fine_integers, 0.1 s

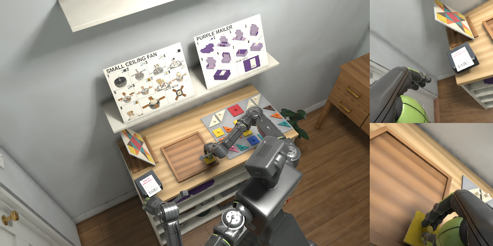R 431 -74 876, -1 1 -100, 93 -38 -2, 6, tips 15 34 125, 24 54 126, 6 57 126, -10 42 60, -21 41 54. L 310 399 1124, -1 -1 -100, -100 0 1, 96, tips 15 12 123, 21 -106 124, 4 -106 125, -13 -107 122, -28 -104 102. Base. Camera -173 638 2400, 46 -41 -79, -72 -70 -5
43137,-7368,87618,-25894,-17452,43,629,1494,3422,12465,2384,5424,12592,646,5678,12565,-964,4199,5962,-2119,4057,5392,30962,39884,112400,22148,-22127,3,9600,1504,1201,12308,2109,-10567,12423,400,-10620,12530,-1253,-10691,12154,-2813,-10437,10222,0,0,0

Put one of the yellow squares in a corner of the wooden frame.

43083,-7307,86613,-25889,-17463,36,0,1593,4031,12298,2286,4996,12403,616,5323,12388,-970,4200,5968,-2085,4058,5398,30976,39912,112381,22152,-22133,6,9600,1504,1200,12308,2109,-10566,12424,400,-10619,12530,-1253,-10691,12154,-2813,-10436,10223,-6,-5,1
